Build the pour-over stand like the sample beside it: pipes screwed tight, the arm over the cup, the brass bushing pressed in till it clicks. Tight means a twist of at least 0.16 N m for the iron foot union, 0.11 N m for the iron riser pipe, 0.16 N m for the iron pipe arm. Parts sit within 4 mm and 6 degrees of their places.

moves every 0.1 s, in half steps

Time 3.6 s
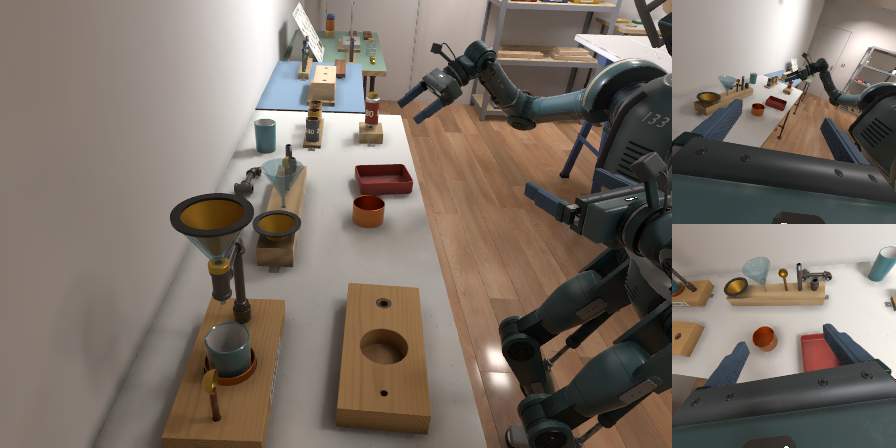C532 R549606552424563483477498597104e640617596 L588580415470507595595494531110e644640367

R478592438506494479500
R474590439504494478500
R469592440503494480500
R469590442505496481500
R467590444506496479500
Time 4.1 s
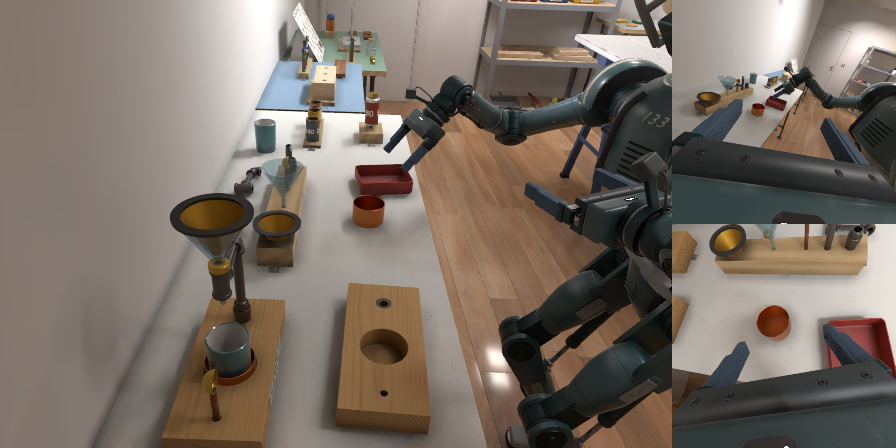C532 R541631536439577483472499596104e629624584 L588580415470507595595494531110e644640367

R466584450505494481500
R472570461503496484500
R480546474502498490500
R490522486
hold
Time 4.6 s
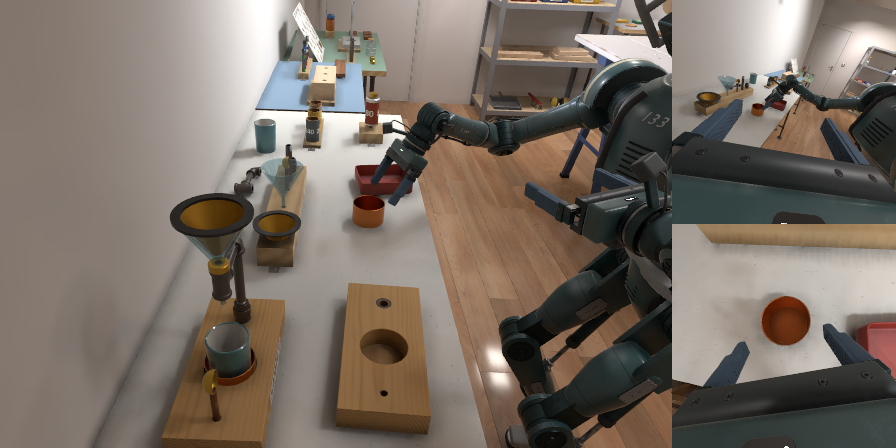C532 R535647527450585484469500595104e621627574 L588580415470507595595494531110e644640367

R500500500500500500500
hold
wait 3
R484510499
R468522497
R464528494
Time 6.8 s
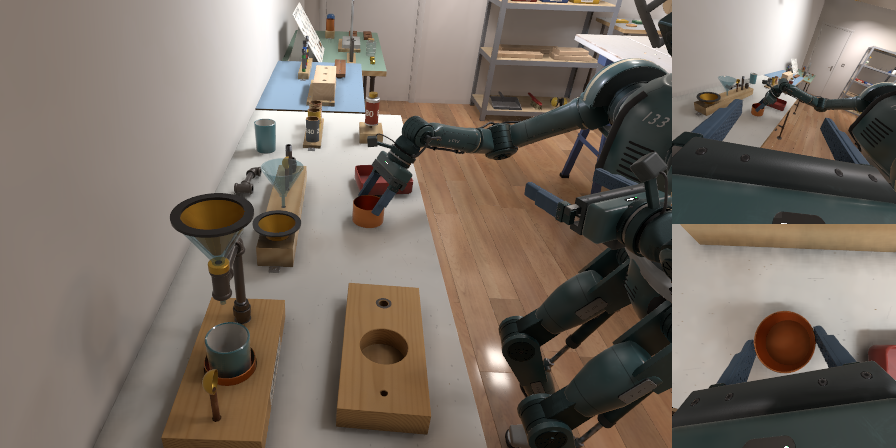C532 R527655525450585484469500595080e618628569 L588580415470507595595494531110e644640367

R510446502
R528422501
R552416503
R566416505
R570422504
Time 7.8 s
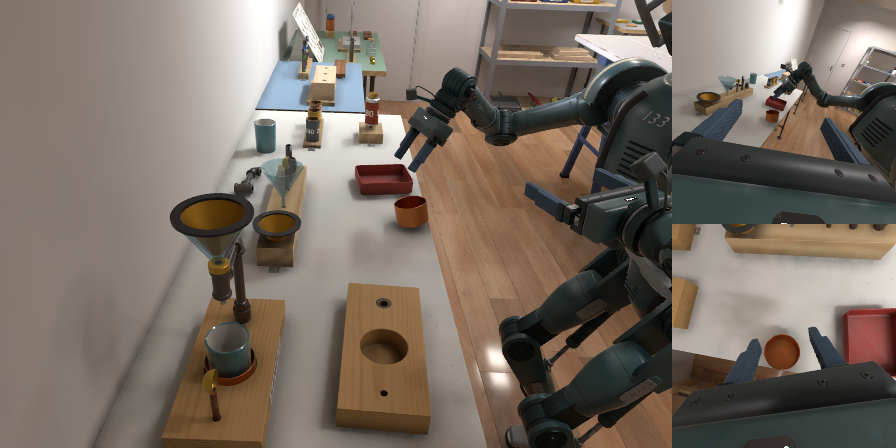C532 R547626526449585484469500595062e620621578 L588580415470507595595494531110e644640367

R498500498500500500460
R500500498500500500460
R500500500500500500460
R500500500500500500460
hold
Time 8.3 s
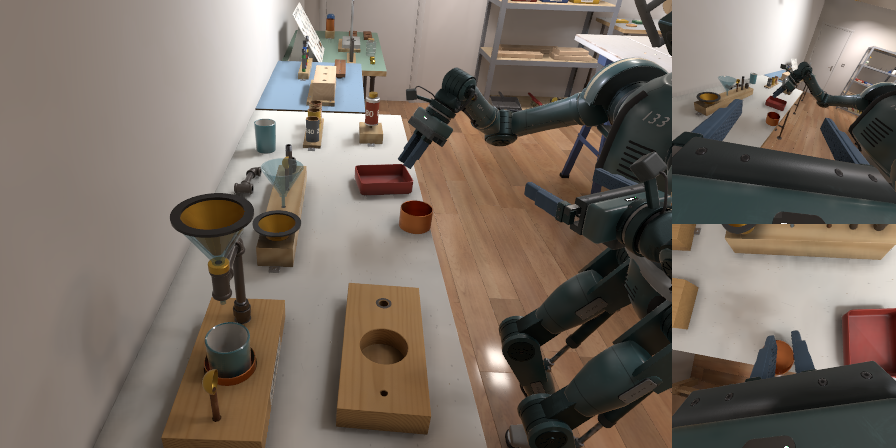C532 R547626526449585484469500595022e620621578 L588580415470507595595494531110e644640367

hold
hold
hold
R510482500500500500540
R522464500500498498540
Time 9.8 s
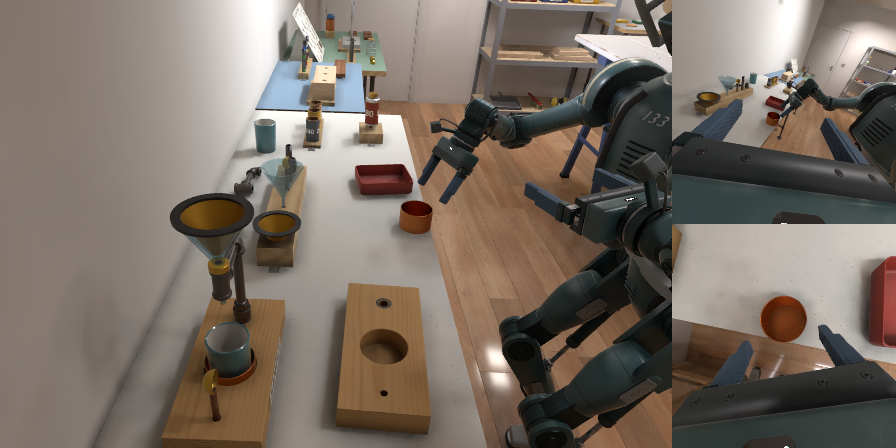C532 R564645523455588483464500593096e633626585 L588580415470507595595494531110e644640367

R489526494500498500500
hold
hold
hold
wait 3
R477518494
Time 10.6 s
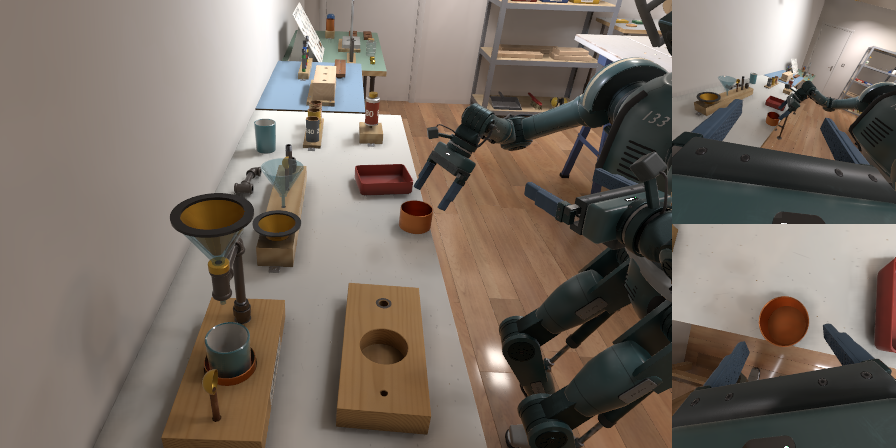C532 R563647522455588482463500593104e633628584 L588580415470507595595494531110e644640367

R458534487500502500500
R462536486
R477528492500500500460
R490518496498500500460
R496508499500500500460
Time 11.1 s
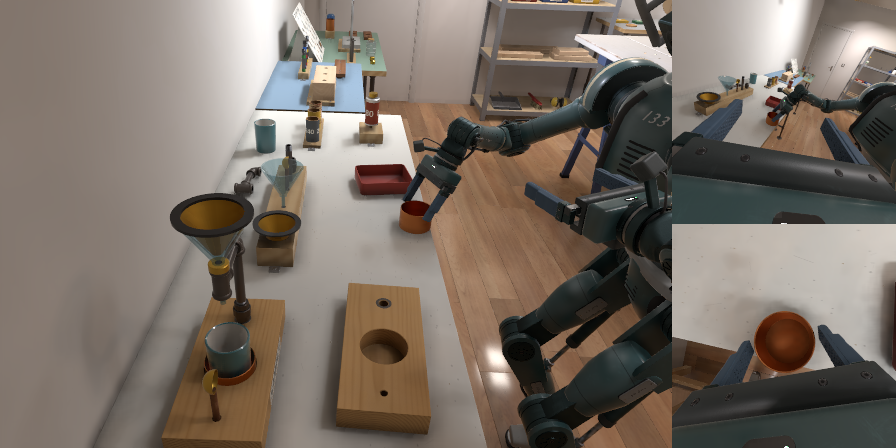C532 R556655520455588482464501593086e631630580 L588580415470507595595494531110e644640367

R500502500500500500460
R500500500500500500460
R500500500500500500490
R500500500500500500490
R500500500500500500490
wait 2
R500476500
R500450500
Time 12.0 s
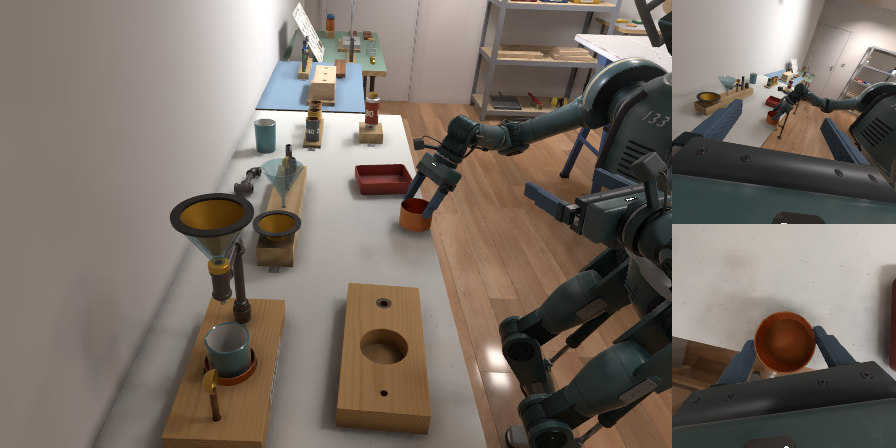C532 R556652520455588483464500593080e630630580 L588580415470507595595494531110e644640367

R500428500
R500420500
R500416502
R500418500
R500434500
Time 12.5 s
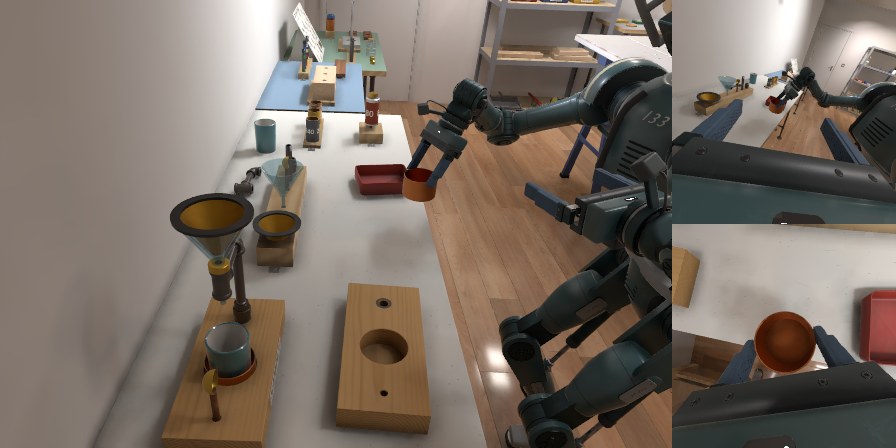C532 R556632520455588482464500593080e622622579 L588580415470507595595494531110e644640367

R500454500
R500476500
hold
hold
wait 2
B503500503
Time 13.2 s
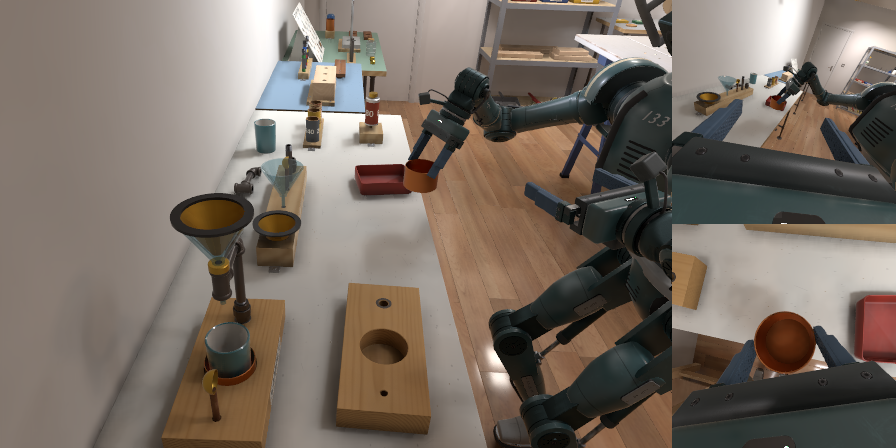C532 R556626520455588482464501593080e619619579 L588580415470507595595494531110e644640367

B510500513
B521500527
B532501542
B542502554
B549503563
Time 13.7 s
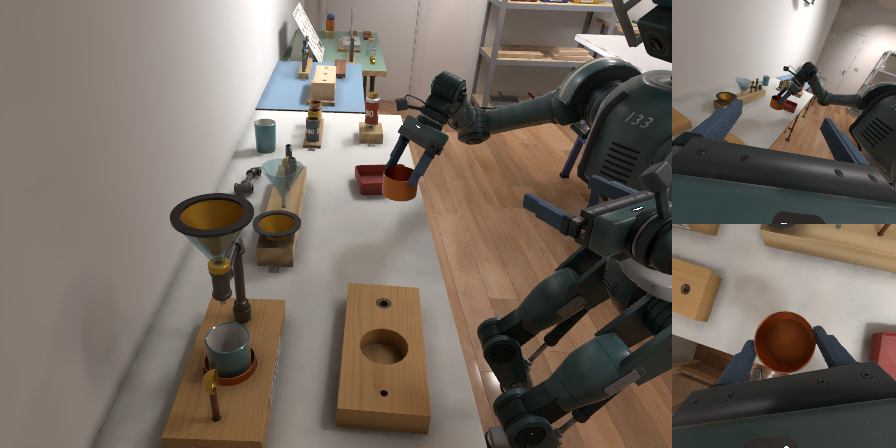C532 R538626506458588477453501588080e595619572 L583580405459507591591494542110e644640364

B555504570
B558504574
B558504574
B555504572
B550503566
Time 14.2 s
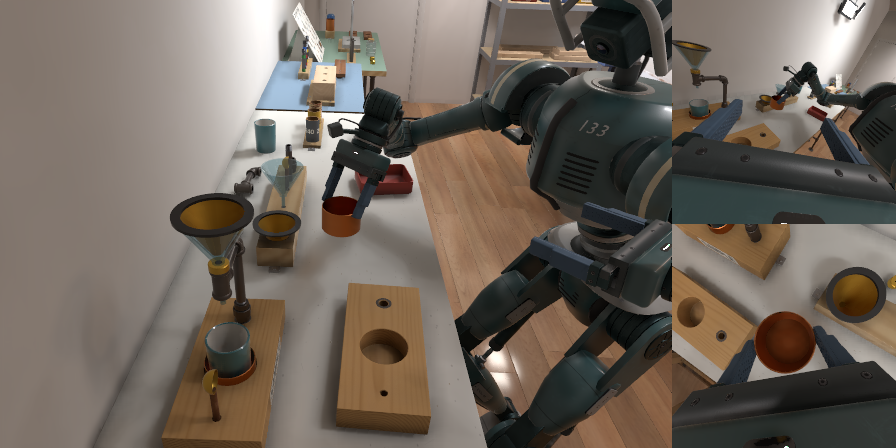C532 R507626470465588468433501575080e541619544 L575580383438507578578494562110e644640358

B545502559
B536502547
B527501534
B516500521
hold
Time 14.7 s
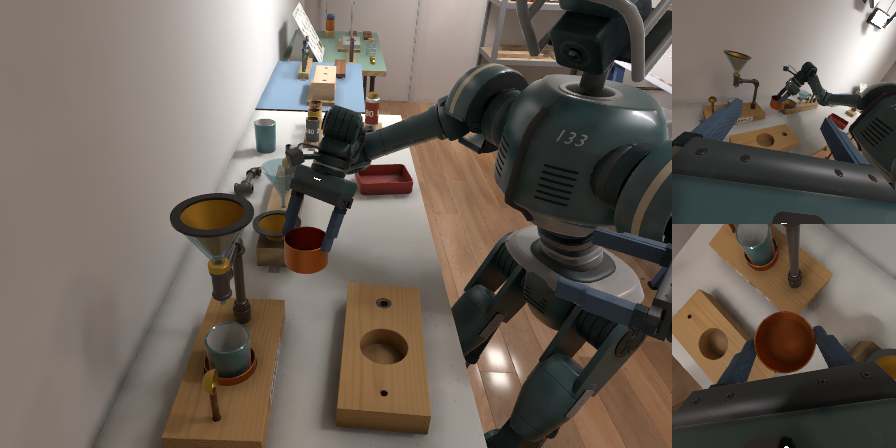C532 R491626439471588462421500561080e514619522 L573581366425507566565494576110e645640354

hold
hold
hold
hold
hold
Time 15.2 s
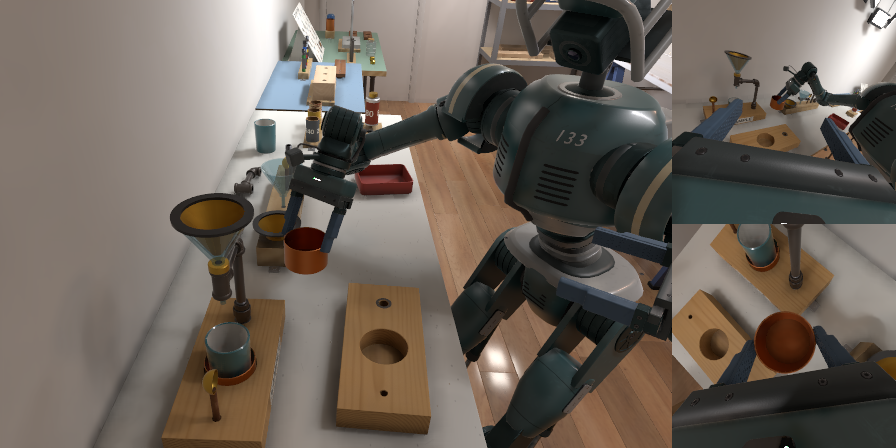C532 R491626438471588462421501561080e514619522 L573580366425507565565494576110e646640354

R529508485500496500500
R560516469500492500500
R582524457500490500500
R591526450500490500500
R596528447500488500500e501508456
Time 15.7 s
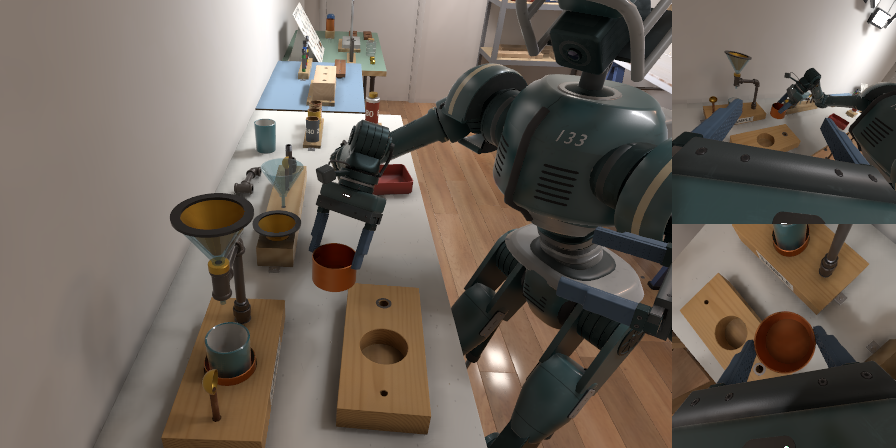C532 R504630431473588460417500556080e515623515 L573580366424507565565494576110e646640354

R596528449500488498500e500504453
R596526449500488498500e498500449
R593526451500488500500e501498445
R578522460498490500500e506502452
R558516471498492498500
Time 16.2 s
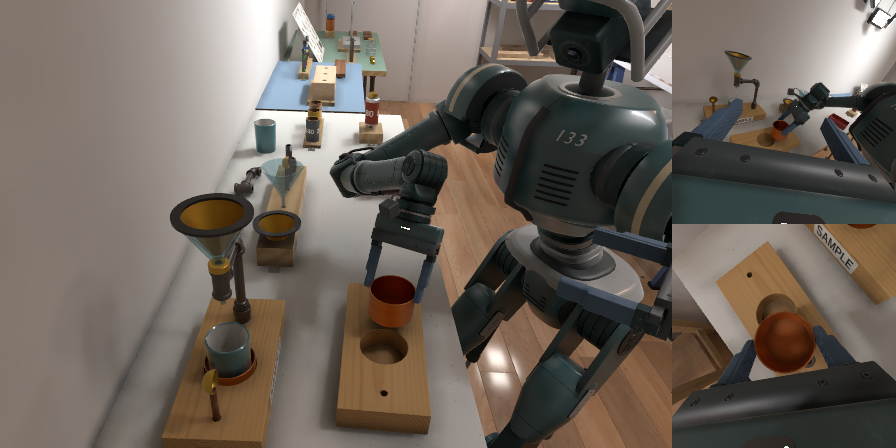C532 R531638416478588457411500546080e516623501 L573580366424507565565494576110e646640354

R529508485
hold
hold
hold
hold
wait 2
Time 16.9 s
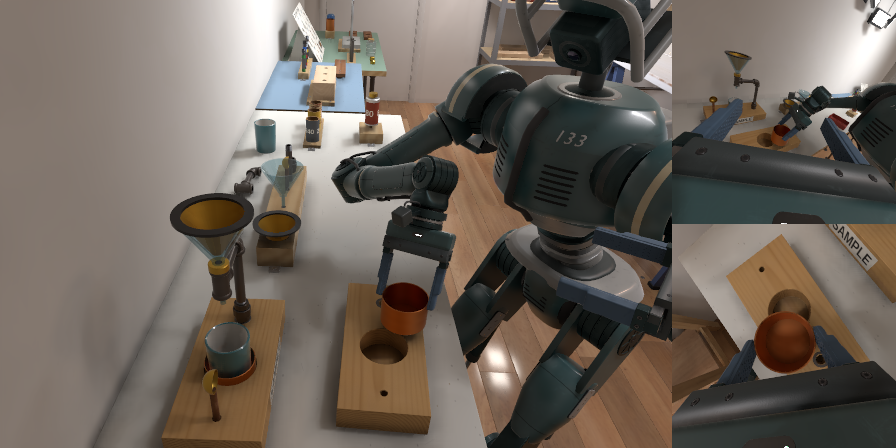C532 R534639414479588457411501545080e516624498 L573580366424507565565494576110e646640354

R478502474
R458504448
R457508444
R465510456500500502500
R480514476
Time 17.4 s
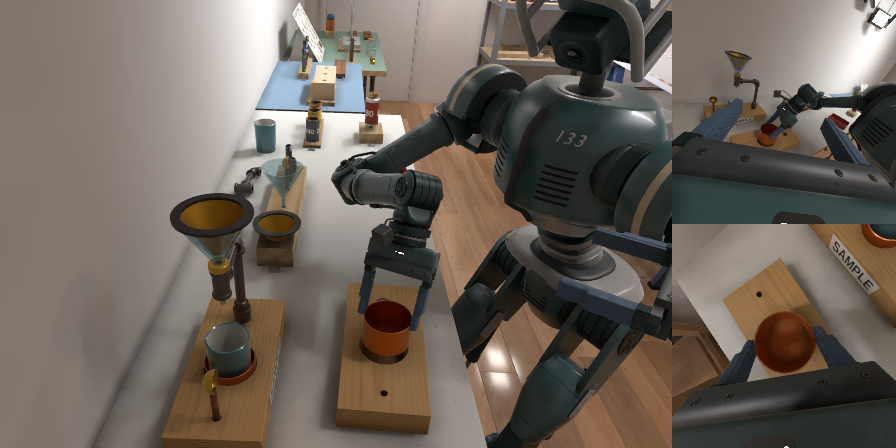C532 R525642403479588457411500545080e516622493 L573580366424507565565494576110e646640354

R493518491
R500530500
R502540500
R500538500
R500530500
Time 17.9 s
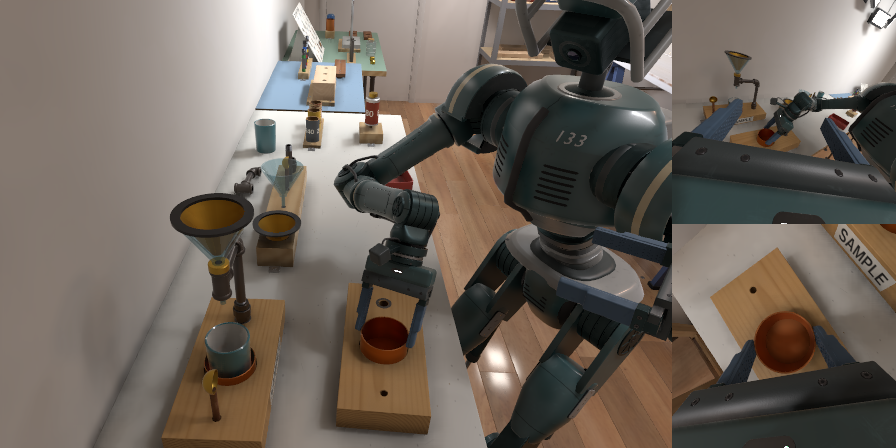C532 R525650403479588457411500545080e518625495 L573580366424507565565494576110e646640354

R500524500
R500518500
hold
hold
R500500500
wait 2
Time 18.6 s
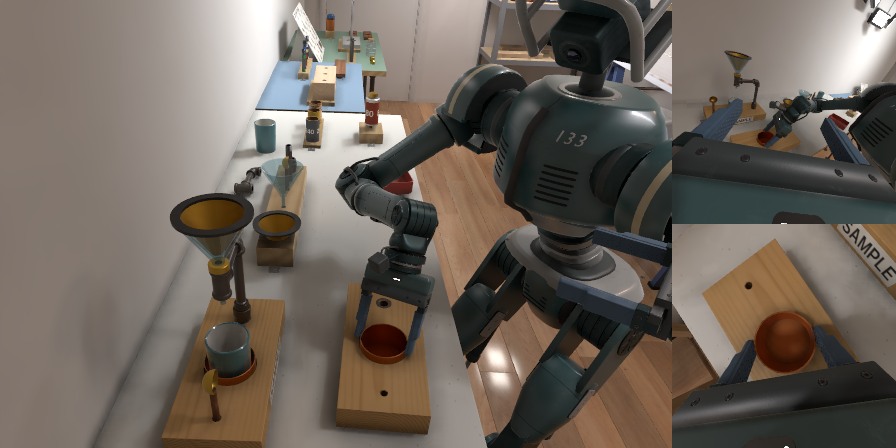C532 R525654403479588457411500545080e519627496 L573580366424507565565494576110e646640354

R500498500500500500516
R502496502
hold
R500500500
hold
hold
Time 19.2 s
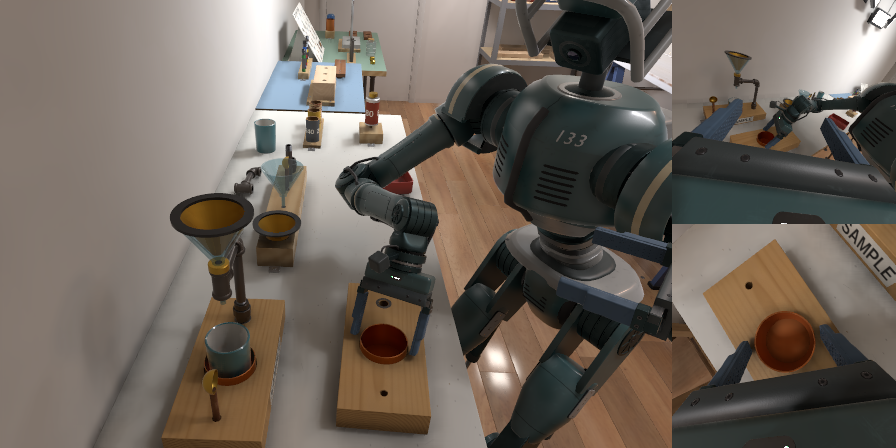C532 R525653403478588457411500545096e519627496 L573580366424507565565494576110e646640354

hold
hold
R506474515
R507444532500502500460
R501424545500504502460
R493414554500506502460
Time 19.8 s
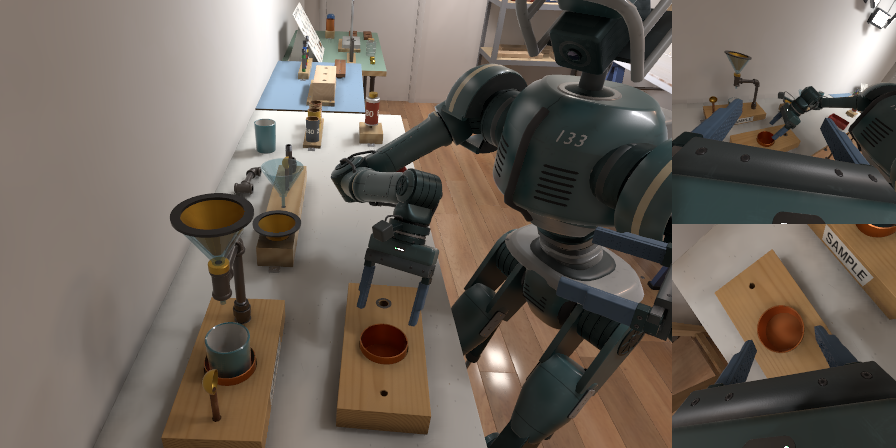C532 R526641410477587457411500546078e516624498 L573580366424507565565494576110e646640354

R486412560498508502460
R482410562497510504460e466438535
R480412561499510504466e456404547
R480412561500510502500e461392552
R480412561500510502500e472400556
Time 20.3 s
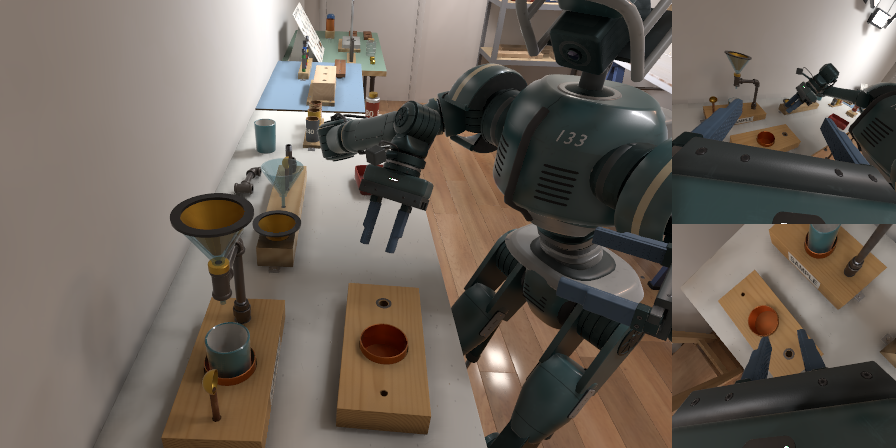C532 R521617427471586457416499554033e507605509 L573580366424507565565494576110e646640354

R479412563499510504500e484408558
R477416567499510504500e495410568
R476420571497510504500e504428576
R475426577497510504500e512450575
R472434581499510504500e522452587
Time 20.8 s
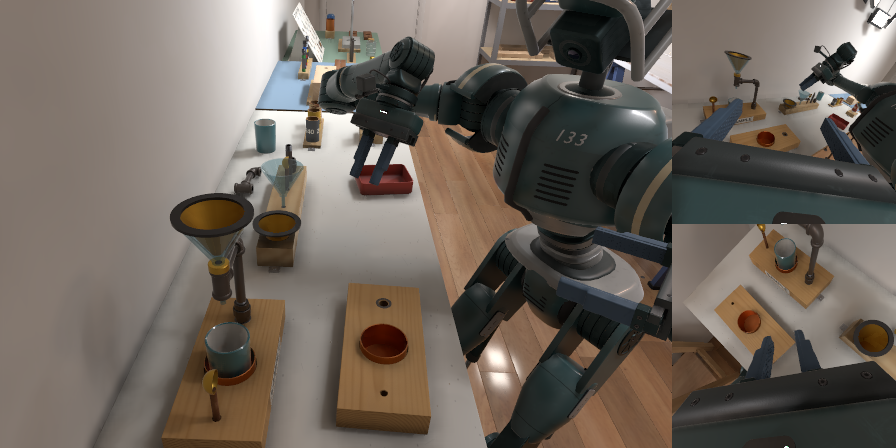C532 R516596444465584458421497561030e506584527 L573580366424507565565494576110e646640355

R469446586497510504500e533464593
R468454594497510504500e542482598
R469466598497510504500
R469476600497510504500
R467488602497510504500
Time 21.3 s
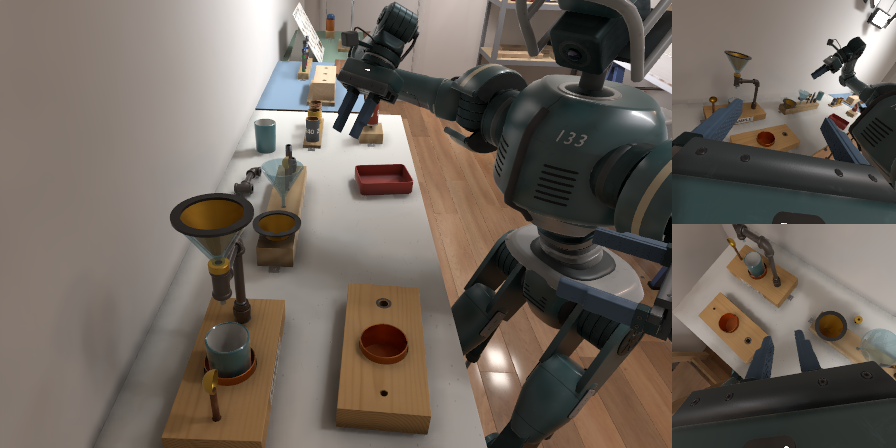C532 R507584472457581459428497569030e519580554 L573580366425507565565494576110e646640354

R466498604497510504500
R467510602497510504500
R467520600497510504500
R469532598497510504500
R470542596495512503500
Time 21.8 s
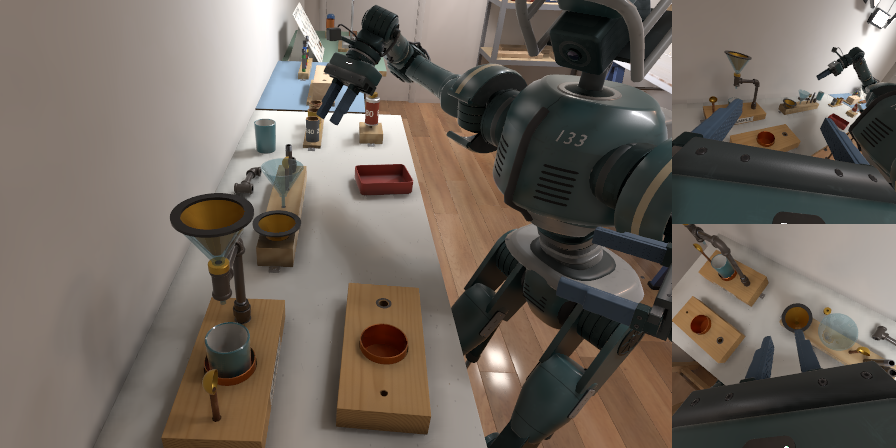C532 R498590500451578461434497575030e551579580 L573580366425507565565494576110e646640354

R473552591495512503500
R474560585495510503500
R475568579495510503500
R475574575495510503500e570498504
R478580569495510503500e555504501
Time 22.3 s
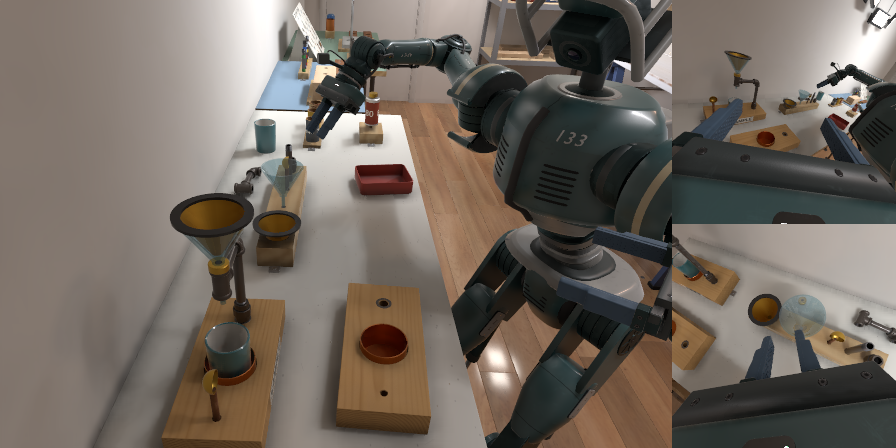C532 R492606520446575462441498581030e580575586 L573580366424507565565494576110e646640354

R479582565495510505500e545500499
R479584563497508506500e531500499
R479584563497508504500e514502498
R479584563495510503500e506508499
R482580560495510503500e500514500
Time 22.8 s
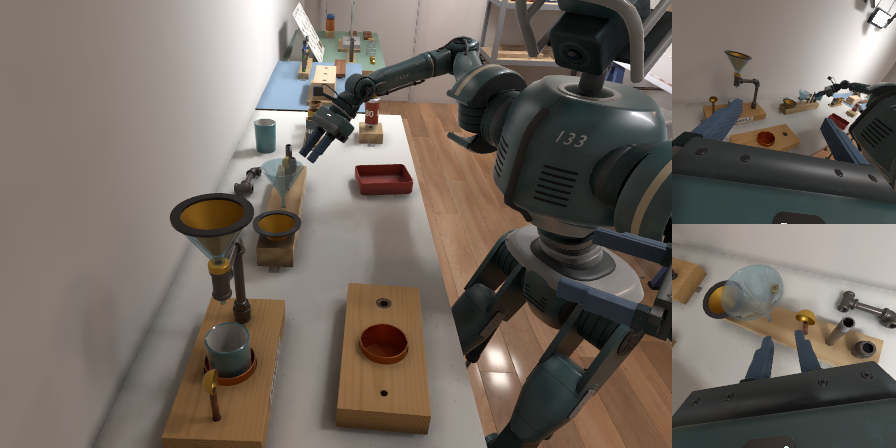C532 R486631539439571464449500586030e588576586 L573580366424507565565494576110e646640354

R484564550495508503500
R488548536
R495526519500502500500
hold
hold
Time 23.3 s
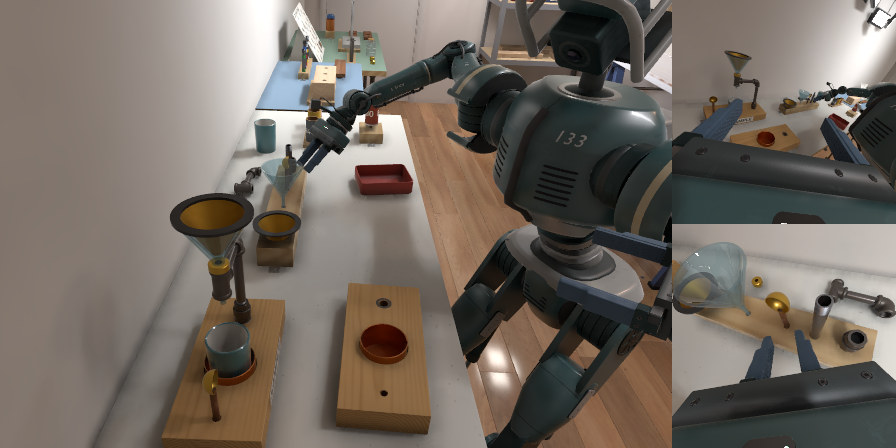C532 R484640546437570465451500587030e587578586 L573580366424507565565494576110e646640354

hold
hold
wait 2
R479512490
R460528483
R455540478
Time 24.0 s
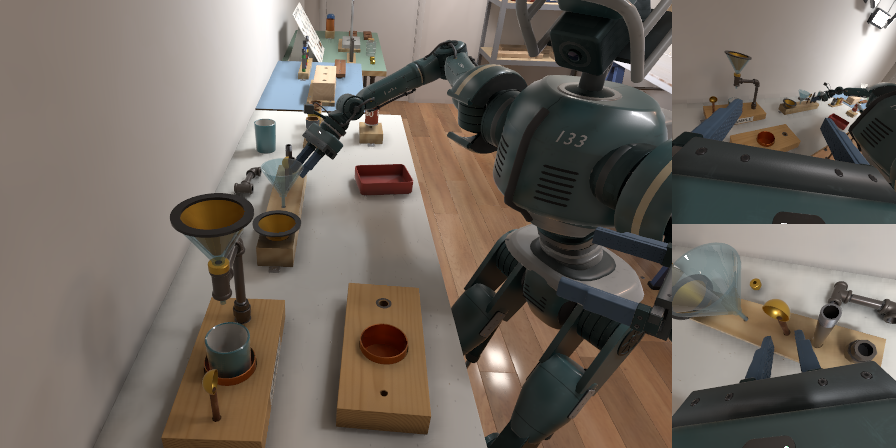C532 R479643543438570465451500587030e581579586 L573580366424507565565494576110e646640354

R461540479
R470532483
R480522488500502500470
R489512494
R496506499
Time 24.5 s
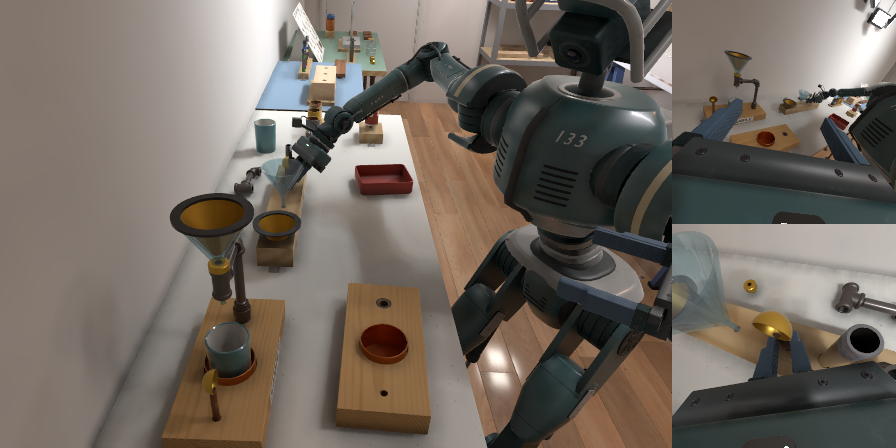C532 R473650540437570465452500588012e570580586 L573580366424507565565494576110e646640354

hold
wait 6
R502502500
hold
hold
R502478500
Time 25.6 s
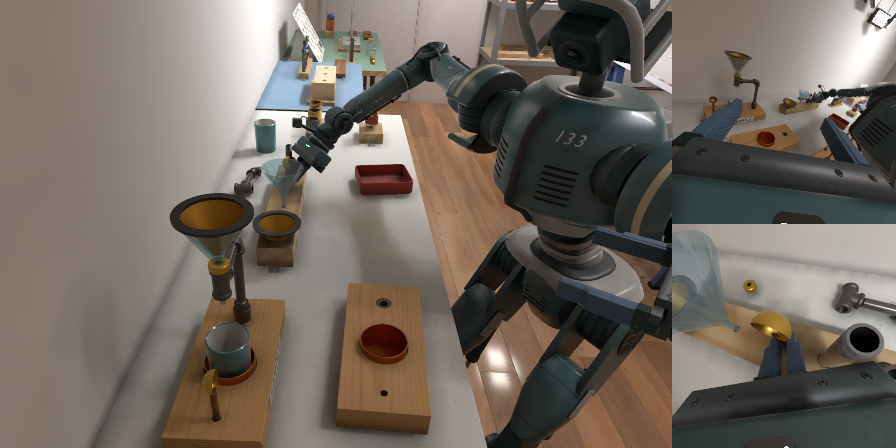C532 R473650540437570465452500588008e570580586 L573580366424507565565494576110e646640354

R502454500e522502504
R500440500e526504504
R500436498
R501422496
R501406496
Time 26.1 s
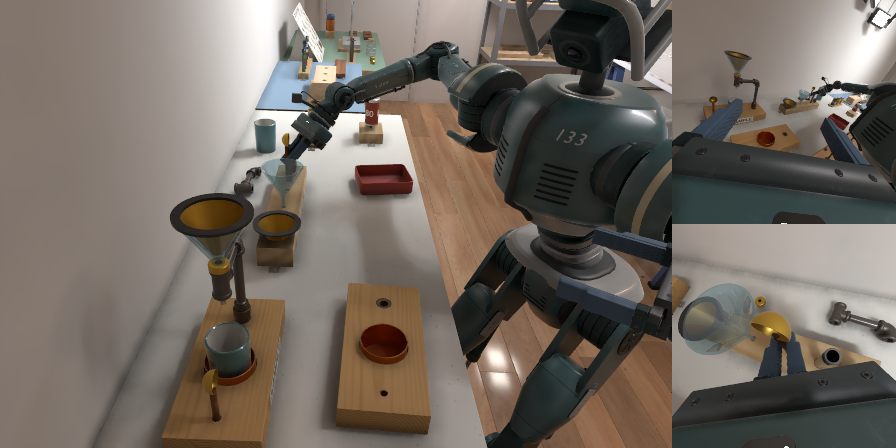C532 R473634540437570466452500588008e575580586 L573580366424507565565494576110e646640355

R501396492
R502392490e508502501
R505394485e494506499
R506394477e488504500
R510398465e476500498
